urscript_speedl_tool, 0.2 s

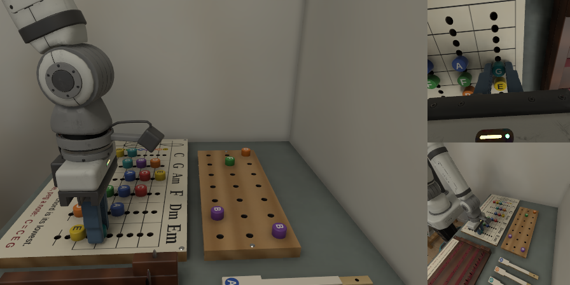R -165 290 383, -1 100 0, 7 0 -100, 21. Camera 305, 1 37 93, 100 -2 0

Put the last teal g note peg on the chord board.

speedl(in_tool([0.000, 0.001, 0.004, 0.00, 0.00, 0.00]), a=5)
rq_move(177)
